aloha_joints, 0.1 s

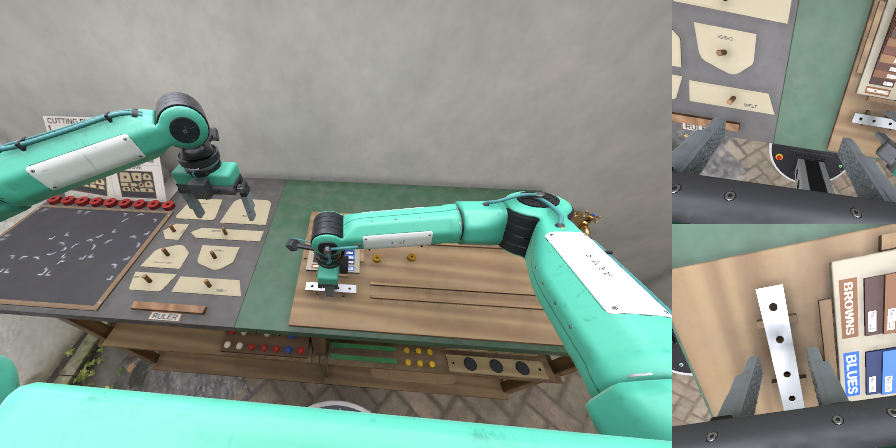R joints 79 13 -99 103 -104 81 2, 466 47 865, 0 0 -100, 100 0 0, 44. L joints 91 59 -81 116 95 -99 58, 509 286 1073, 0 0 -100, 0 -100 0, 110. Torso joints 658. Base. Camera 136 8 1449, 69 5 -72, 7 -100 0
[1.592, 1.031, -1.413, 2.031, 1.658, -1.723, 1.008, 1.00, 1.374, 0.225, -1.736, 1.800, -1.816, 1.413, 0.039, 0.40, 0.658, 0.000, 0.000, 0.000]

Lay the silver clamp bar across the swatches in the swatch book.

[1.592, 1.031, -1.413, 2.032, 1.658, -1.723, 1.008, 1.00, 1.361, 0.223, -1.747, 1.794, -1.833, 1.402, 0.040, 0.40, 0.658, 0.000, 0.000, 0.000]
